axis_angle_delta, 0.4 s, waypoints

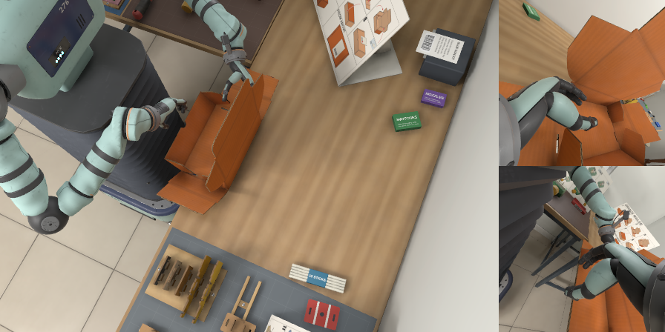R 281 10 91, 3 9 -100, 24 97 9, 48, tips 13 9 104, 18 70 105, 4 70 105. L 416 118 90, -4 -99 -16, -93 -2 35, 36, tips 13 -15 105, 18 -64 105, 3 -63 105. Base. Camera 808 -355 1212, -23 27 -94, 90 43 -9

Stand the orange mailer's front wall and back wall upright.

right position: -0.7 0.5 -3.8; rotation: 0.99 0.10 0.01 0.5; thumb: 0.1 0.0 0.0; index: 0.0 0.1 0.1; middle: 0.0 0.0 0.0
left position: 0.0 0.0 -0.6; rotation: -0.02 1.00 -0.04 0.5; gripper: 4.2; thumb: 0.0 0.0 0.0; index: 0.0 0.0 0.0; middle: -0.5 -1.0 0.1
base: 0.0 0.0 0.0
